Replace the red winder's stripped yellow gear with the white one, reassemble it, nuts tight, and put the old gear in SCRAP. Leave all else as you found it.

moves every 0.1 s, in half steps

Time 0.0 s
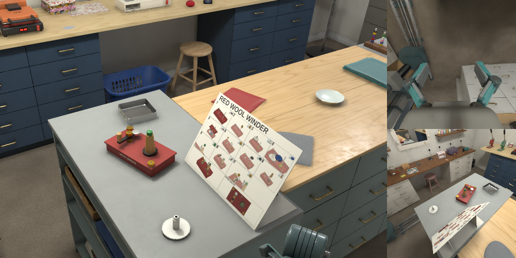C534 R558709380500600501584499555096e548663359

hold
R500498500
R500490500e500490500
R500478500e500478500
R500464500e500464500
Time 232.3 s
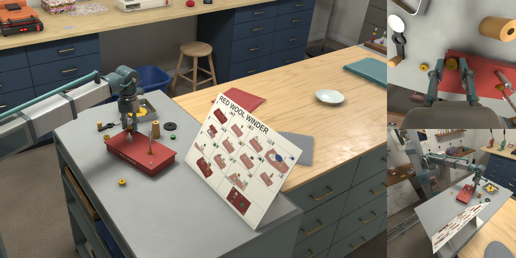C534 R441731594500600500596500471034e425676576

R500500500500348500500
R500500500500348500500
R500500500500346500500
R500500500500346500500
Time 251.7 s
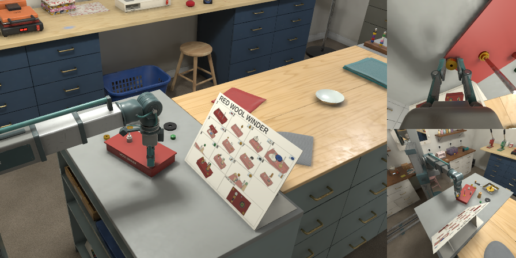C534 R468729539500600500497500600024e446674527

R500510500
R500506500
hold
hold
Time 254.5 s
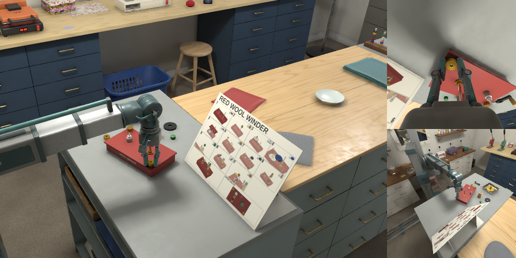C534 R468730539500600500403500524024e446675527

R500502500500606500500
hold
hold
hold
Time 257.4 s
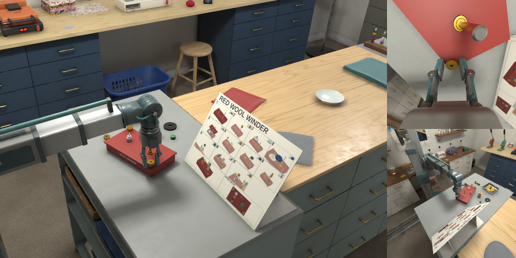C534 R468731539500600500589500546034e446676527

R500500500500346500500
R500500500500346500500
R500500500500354500481
R500500500500398500500
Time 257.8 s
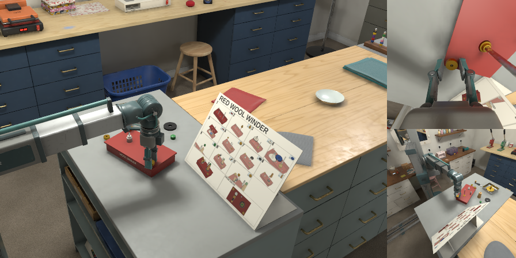C534 R468731539500600500521500598034e446676527

R500500500500454500500
R500500500500530500500
R500500500500590500500
R500500500500632500500
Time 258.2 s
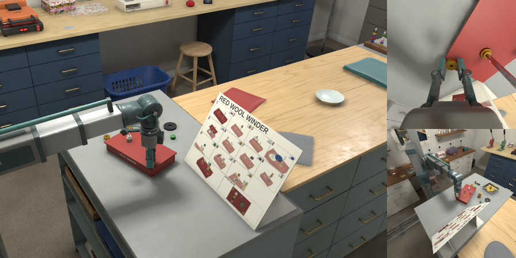C534 R468731539500600500519500598024e446676527

R500500500500648500500
R500500500500652500500
R500500500500652500500
R500500500500654500500
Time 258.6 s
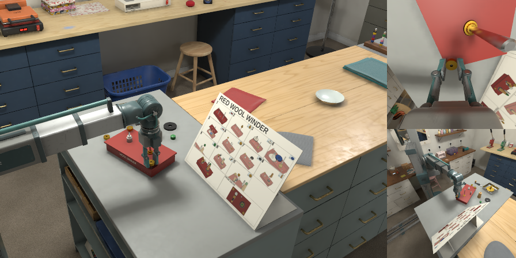C534 R468731539500600500587500549024e446676527

R500500500500654500500
R500500500500654500500
R500500500500654500500
R500500500500654500500
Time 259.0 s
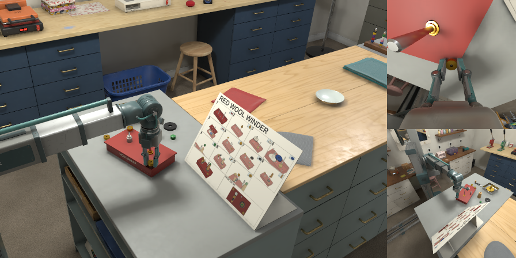C534 R468731539500600500593500463024e446676527

R500500500500654500500
R500500500500654500500
R500500500500654500500
R500500500500654500500
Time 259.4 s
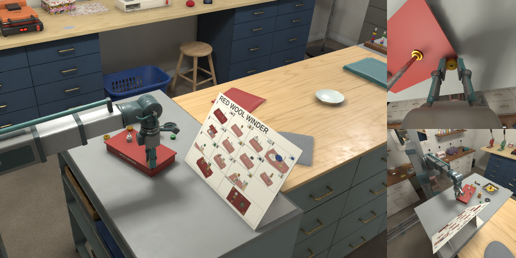C534 R468731539500600500529500404024e446676527

R500500500500654500500
R500500500500654500500
R500500500500652500500
R500500500500652500500
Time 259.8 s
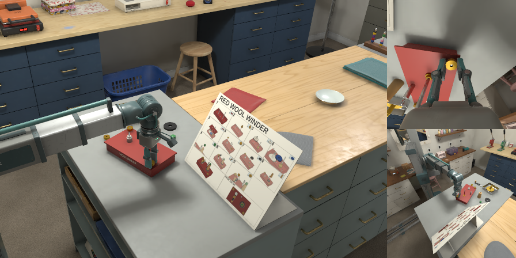C534 R468731539500600500444500417024e446676527

R500500500500654500500
R500500500500654500500
R500500500500654500500
R500500500500654500500
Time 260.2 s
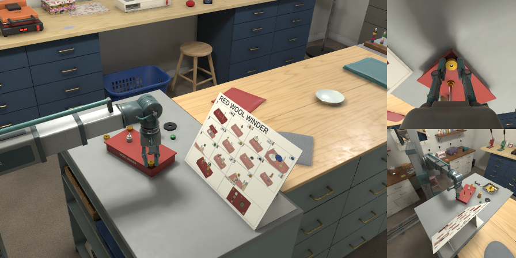C534 R468731539500600500400500491024e446676527

R500500500500646500500
R500500500500604500500
R500500500500556500500
hold
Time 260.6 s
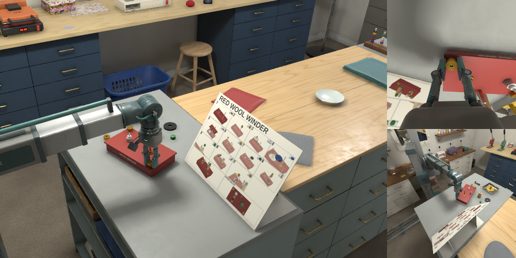C534 R468731539500600500416500554024e446676527

hold
hold
hold
R500500500500500500510
R500500500500490500500
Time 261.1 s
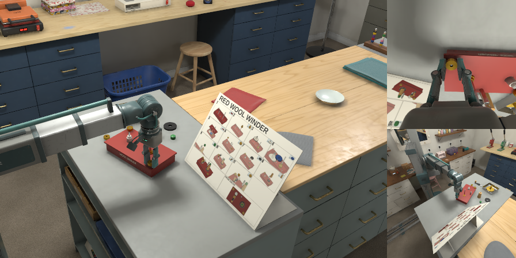C534 R468731539500600500417500556024e446676527

R500500500500450500500
R500500500500404500500
R500500500500368500500
R500500500500354500500
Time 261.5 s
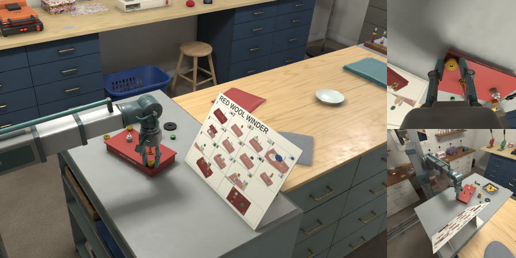C534 R468731539500600500401500516034e446676527

R500500500500348500500
R500500500500346500500
R500500500500346500500
R500500500500346500500
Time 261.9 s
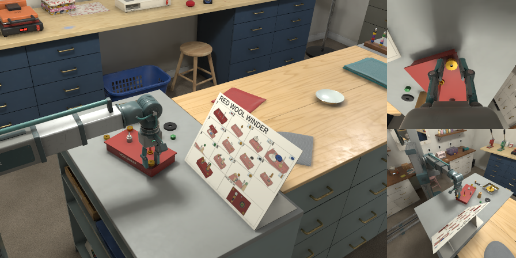C534 R468731539500600500425500434034e446676527

R500500500500348500500
R500500500500346500500
R500500500500346500500
R500500500500346500500
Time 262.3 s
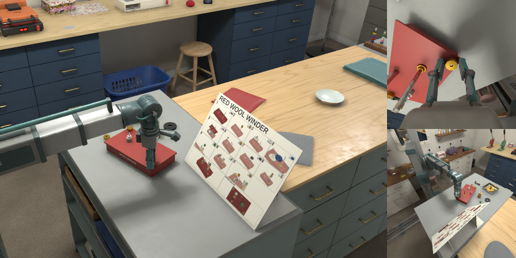C534 R468731539500600500505500400034e446676527

R500500500500348500500
R500500500500348500500
R500500500500346500500
R500500500500346500500
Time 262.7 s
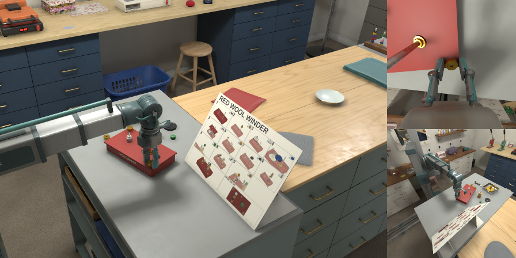C534 R468731539500600500580500440034e446676527

R500500500500346500500
R500500500500346500500
R500500500500346500500
R500500500500346500500
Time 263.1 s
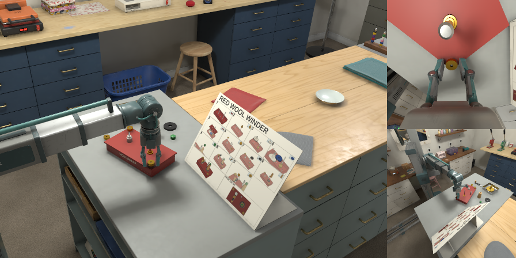C534 R468731539500600500597500525034e447676527

R500500500500346500500
R500500500500348500500
R500500500501348498500
R500500500501356498481
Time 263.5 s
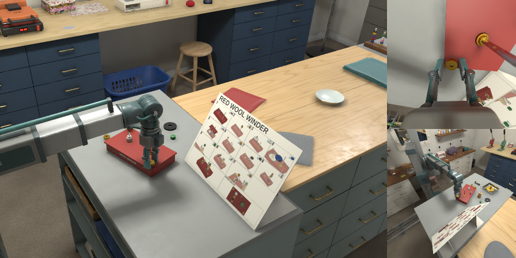C534 R468731539500600500542500591034e447676527

R500500500500396500500
R500500500500452500500
R500500500500530500500
R500500500500592500500
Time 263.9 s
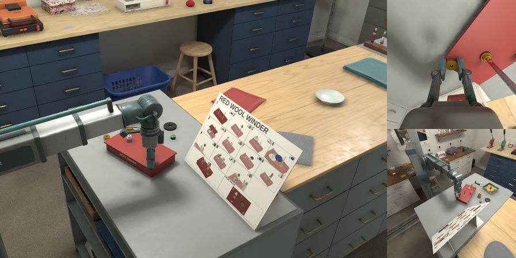C534 R468731539500600500504500600025e447676527

R500500500500632500500
R500500500500648500500
R500500500500652500500
R500500500500652500500
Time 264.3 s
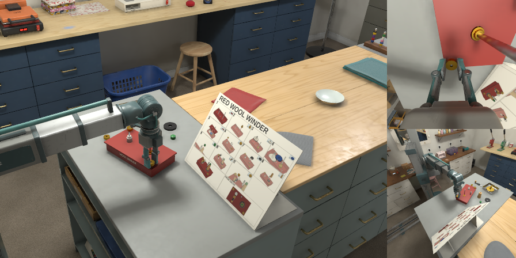C534 R468731539500600500575500567024e446676527

R500500500500652500500
R500500500500654500500
R500500500500654500500
R500500500500654500500
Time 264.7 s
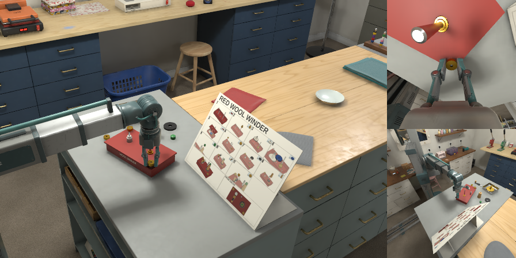C534 R468731539500600500599500484024e446676527

R500500500500654500500
R500500500500654500500
R500500500500654500500
R500500500500654500500
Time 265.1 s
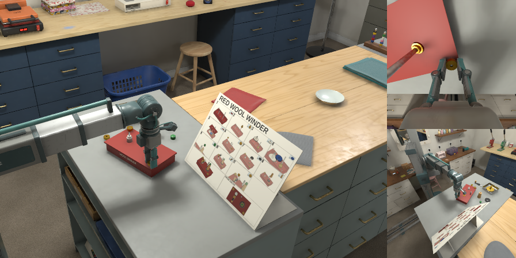C534 R468731539500600500550500413024e446676527

R500500500500654500500
R500500500500654500500
R500500500500654500500
R500500500500654500500
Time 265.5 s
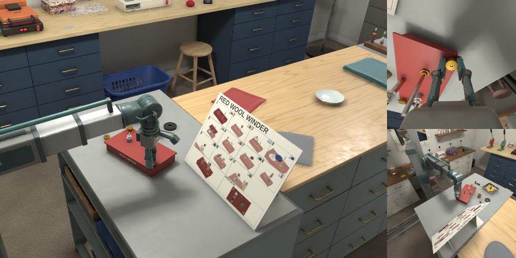C534 R468731539500600500464500407024e446676527

R500500500500654500500
R500500500500652500500
R500500500500652500500
R500500500500654500500
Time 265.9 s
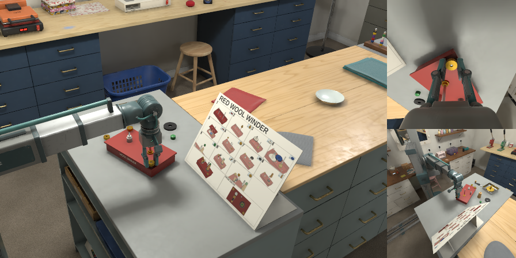C534 R468731539500600500405500469024e446676527

R500500500500654500500
R500500500500646500500
R500500500500604500500
R500500500500556500500
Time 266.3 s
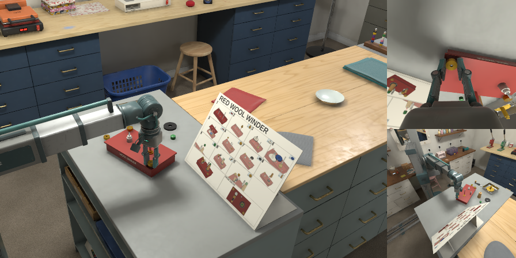C534 R468731539500600500412500548024e447676527

R500500500500520500500
hold
hold
hold
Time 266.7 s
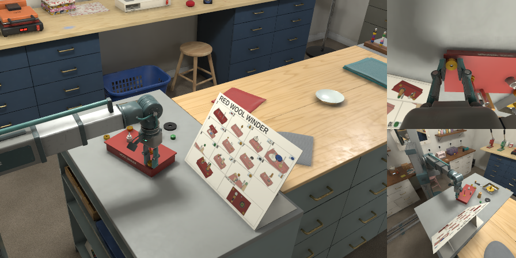C534 R468731539500600500417500556024e447676527

R500500500500500500510
R500500500500490500500
R500500500500450500500
R500500500500404500500
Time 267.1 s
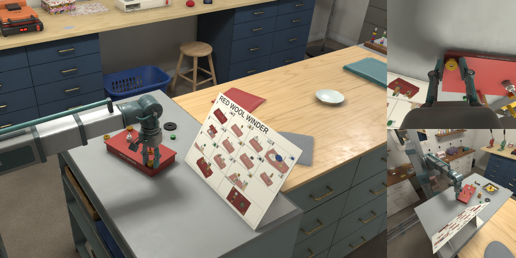C534 R468731539500600500410500543034e447676527

R500500500500368500500
R500500500500352500500
R500500500500348500500
R500500500500346500500
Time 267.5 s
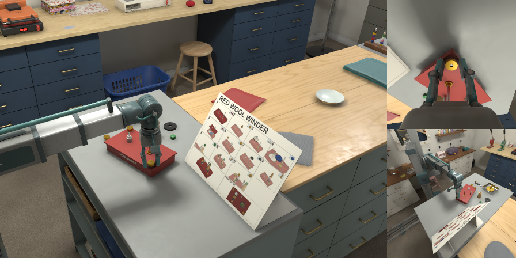C534 R468731539500600500408500462034e446676527

R500500500500346500500
R500500500500346500500
R500500500500348500500
R500500500500348500500
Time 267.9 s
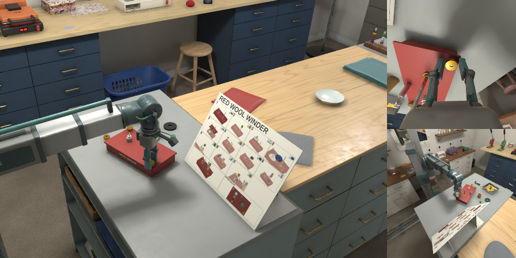C534 R468731539500600500471500404034e446676527

R500500500500346500500
R500500500500346500500
R500500500500346500500
R500500500500346500500
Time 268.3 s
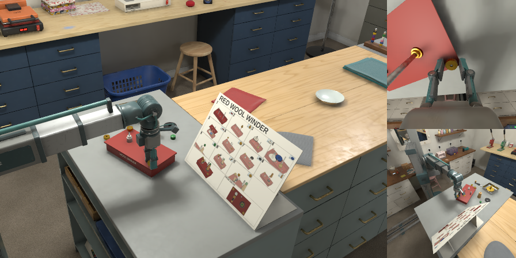C534 R468731539500600500557500418034e446676527

R500500500500346500500
R500500500500346500500
R500500500500348500500
R500500500500348500500
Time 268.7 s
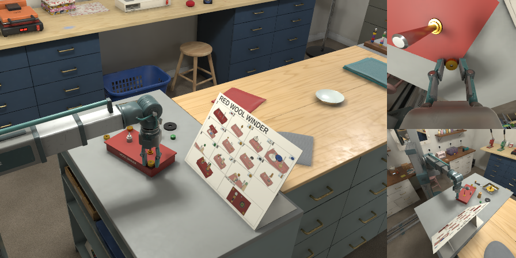C534 R468731539500600500600500492034e446676527

R500500500500348500500
R500500500500346500500
R500500500500346500500
R500500500500346500500
